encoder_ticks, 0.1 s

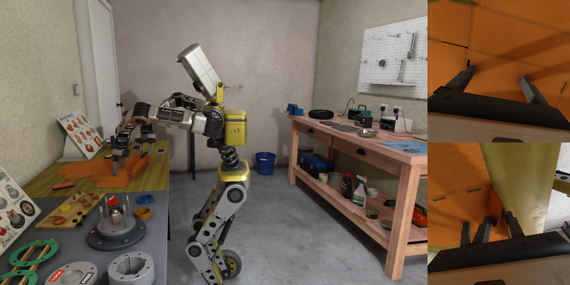R joints 105 37 -117 102 -65 49 -37, 439 -70 59, 0 42 -91, -100 0 0, 35. L joints 103 7 -127 70 -74 57 -122, 552 45 16, 19 0 -98, 0 -100 0, 99. Torso joints 383. Base. Camera -22 1437 514, 4 -97 -24, -100 -4 -1
3239,2466,716,3208,1303,2608,1623,35,3219,2124,607,2846,1210,2697,661,99,383,0,0,2048

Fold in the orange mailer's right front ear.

3235,2465,719,3202,1307,2608,1616,28,3192,2110,594,2824,1205,2692,660,100,382,0,0,2048
